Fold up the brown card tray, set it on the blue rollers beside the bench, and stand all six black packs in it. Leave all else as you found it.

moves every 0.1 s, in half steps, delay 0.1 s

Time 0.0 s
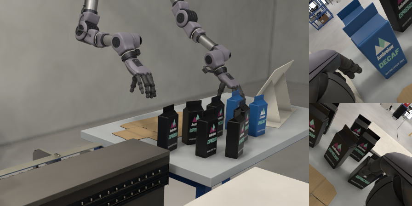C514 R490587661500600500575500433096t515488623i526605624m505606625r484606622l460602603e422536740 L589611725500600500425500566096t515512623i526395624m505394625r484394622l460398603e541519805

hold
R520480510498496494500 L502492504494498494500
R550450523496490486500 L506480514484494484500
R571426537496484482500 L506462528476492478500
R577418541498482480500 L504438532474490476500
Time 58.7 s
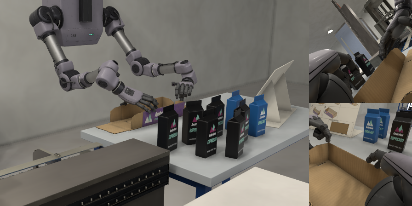C514 R485618717524584550594492468096t516462606i529632605m505635605r481633602l455623583e397596758 L532616744486577438518564575034t515487611i524420612m505457574r489460567l473462560e481589839

Rt491501499 L483504434t501499500
Rl501497504 L495502452
Rr500500501
Rm500491505 L500500526500500500500t500498499
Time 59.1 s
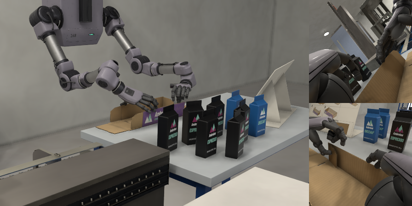C514 R485618717523584550594492468096t516462606i529632605m505634605r481633602l455624583e397596758 L529617733483577438521564574034t516487611i524420612m505457574r489460567l473462560e481585828

Rl501496505 L501498562500502500500
Rr500500499 L513486586500512500500
Rt490501499r500500499 L529472594500526500500t499500500
L549470595500526500500
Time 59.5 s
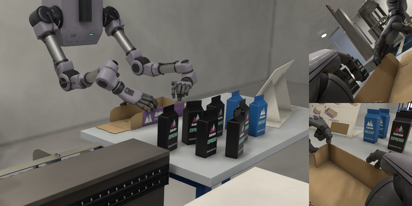C514 R485618718524584550594492468096t515462606i529632605m505634605r481633602l455624584e397596758 L529615743482577439523564573032t516486611i524420612m505457574r489460567l473462560e481588836

Rm500492505 L559480601500516502500t499501500
Rm500493505 L560492603500508502500
L557494599500506502500
R492528506l501497503 L541494567
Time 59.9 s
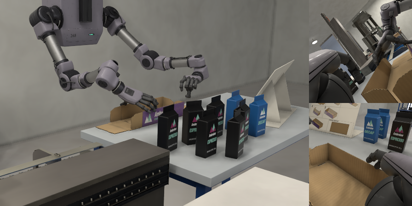C514 R485618718524583550594492468096t515462606i529632605m505632605r481633602l456623584e397597758 L542611766474577441532564569033t515487611i524420612m505457574r489460567l473462560e494580846

Rt491502499 L516498530
Rm500494505l501499502
hold
L498502502502500498500
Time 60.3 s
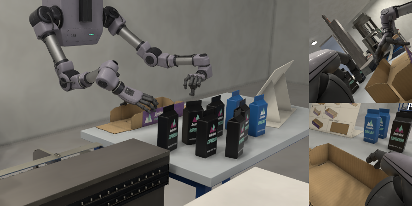C514 R485618718524583550594492468096t515462606i529632605m505633605r481633602l456623584e397596758 L546610772473576442533565569033t515487611i524420612m505457574r489460567l473462560e498576849

L504512508512500494500
Rt492502500m500494505l501497503 L512526518526500488500
L516532522534500486500
L516536522536500483500
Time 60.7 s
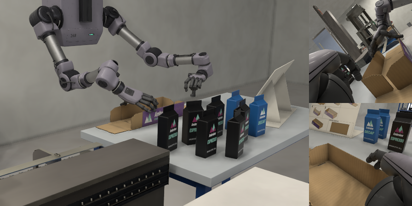C514 R485618717524584549594492468096t515462606i529632605m505632606r481633602l455624584e397597758 L548614775477584451537554576033t515487611i524420612m505457574r489460567l473462560e498576849

Rm500496504 L514540518536498483500
Rm500496503 L510544514536498481500
Rm500497503 L506552510538500481500
Rm500497502l500499501 L502558504536500483500
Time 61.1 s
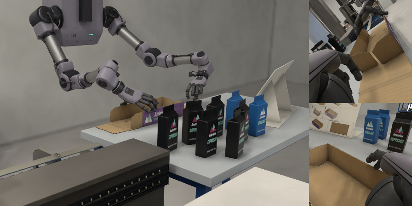C514 R485618717524584549594492468096t515462606i529632605m505631607r481633602l456623584e397597759 L551623779489596474541528587033t515487611i524420612m505457574r489460567l473462560e497576844

Rm500498502 L498554500526500488500
Rl501500500 L494546498
Rm500498502 L492528494
Rm500499502l500500499 L488512490
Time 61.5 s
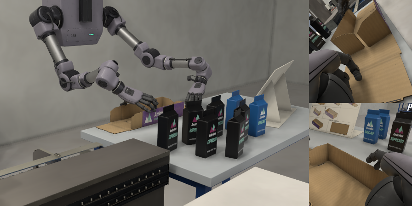C514 R485618717524584549594492468096t515462606i529632605m505632606r481633602l455624584e397597759 L552633779495599489542512590033t515486610i524420612m505457574r489460567l473462560e495576838

Rm500499501l500501499 L484506486
Rl500501499 L482506486t500501501
Rl500501498 L486498492496500502500
Rl500500501 L490488496492500504500t501500502
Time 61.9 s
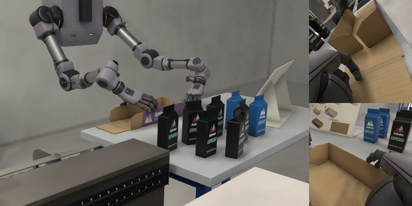C514 R485618718523584550595493468096t515462606i529632605m505635604r481633601l455626581e397596758 L550633777496599489542512590034t515487610i524420612m505457574r489460567l473462560e493577836

L492478498488500506500
Rm500495504 L492468498484500510500
L490462496480500510500
Rm500494505l501499502 L488458494478500510500t502496499
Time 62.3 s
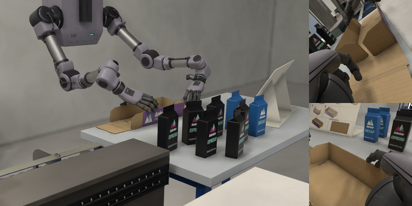C514 R485618718523583550595493468096t515462606i529632605m505636603r481633601l455626580e397596758 L549628776491598480542521588036t514490612i524420612m505457574r489460567l473462560e493578839

Rm500493505r500499501l501498503 L484460490478500510500
Rl501498503 L480460486478500512500t502495498
L476464482478500512500t502496498
Rm500493506r500499501l501498503 L478470482480500510500t503496498
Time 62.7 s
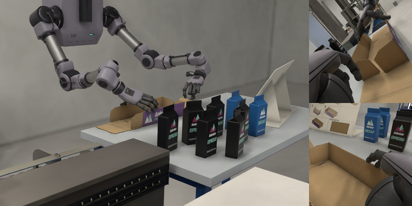C514 R485618718523583550595493468096t515462606i529632605m505635604r481633601l455626581e397596758 L546619774485593467540536584034t515487611i524420612m505457574r489460567l473462560e494579844

Rm500492506 L496496502496500504500
L522528528514500496500
Rt493502501 L535554537528500488500t501499500
Rm500492506 L528568532532500486500t500500501
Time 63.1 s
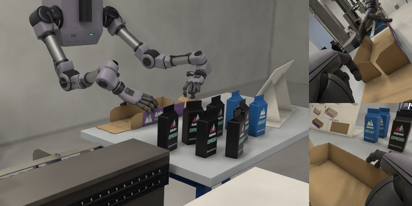C514 R485618718523583550595493468096t515462606i529632605m505635604r481633602l455625581e397596758 L548620776485594468540535585031t517485610i524420612m505457574r489460567l473462560e495579845

Rm500491506r500500501l501498503 L512566516530500486500t499501501
L498558500526500488500t498502501
Rm500491506 L490536492518500492500
Rr500500499 L486516488
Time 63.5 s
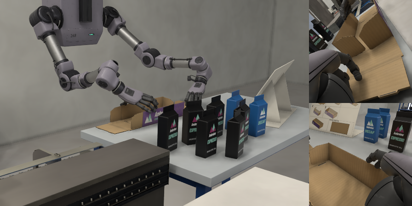C514 R485618717523583550595493468096t515462607i529632605m505634605r481633602l455625582e397596758 L551633778494599487542514590032t516486611i524420612m505457574r489460567l473462560e495576838

Rr500500499 L484506490
Rm500491506 L480504488
Rl501499502 L482496492494500502500
Rt492503500 L486488494486500506500
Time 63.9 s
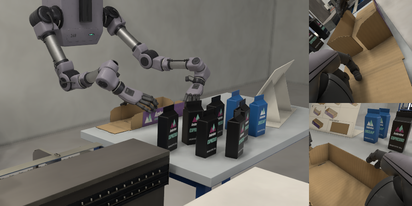C514 R485618717523583550595493468096t515462606i529632605m505634605r481633602l455625582e397596758 L548633776495599489542512590033t515487611i524420612m505457574r489460567l473462560e492578836

L492474498478498510500
L494466498470494514500
Rm500491506 L492462498466494516500
L490460498464494517500
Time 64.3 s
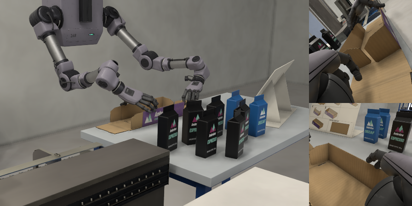C514 R485618717523583550595492468096t515462606i529632605m505634605r481633602l455625581e397596758 L546627774488595472539530587033t515487611i524420612m505457574r489460567l473462560e492580841

L488458494464494515500
Rt492503501 L486458490464496515500
L480448484468500514500
L472438476472504512500t501499500
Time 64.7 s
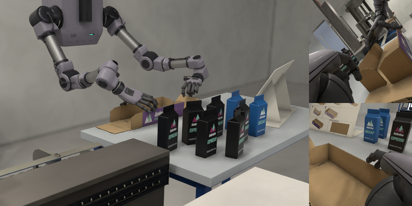C514 R485618718524583550594492468096t515462606i529632605m505633605r481633602l455625582e397596758 L544618771480584449532555577034t515487611i524420612m505457574r489460567l473462560e493582850

L464436469478508510500
L457440463486512506500
L451450453492514504500
L445460447498514502500
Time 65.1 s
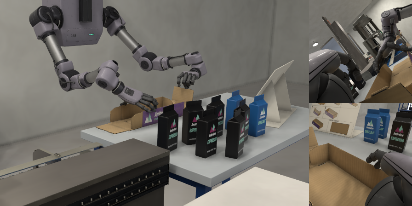C514 R485618717524583550595492468096t515462606i529632605m505633605r481633602l455625582e397597758 L536604764472575440533566567034t515487611i524420612m505457574r489460567l473462560e492584850

L439474443500514502500t501499499
L441484443500512500500
Rl500499501 L459492461
L482496486
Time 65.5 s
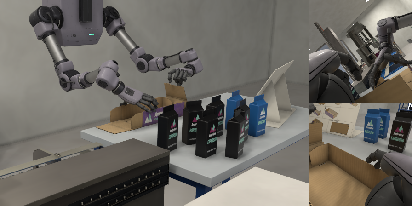C514 R485618717523583550595493468096t515462606i529632605m505633605r481633602l455625582e397596758 L524599752466575443539567564033t516487610i524420612m505457574r489460567l473462560e488585841

L516482522506498498500
Rl500501500 L543462547514492494500
L563466565516488492500t500500501
Rl501500500 L569488573512486494500
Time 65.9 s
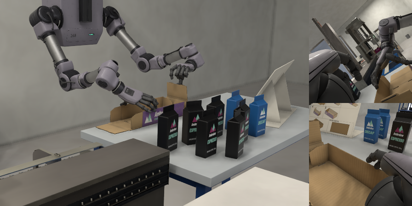C514 R485618717524583550594492468096t515462606i529632605m505633605r481633602l455625582e397596758 L529593757471579446538561569033t516486610i524420612m505457574r489460567l473462560e489584842

L571508577508486496500t499500501
Rm500491506 L573514579508486496500t499500500
L575516579508486498500
L571514573506488498500
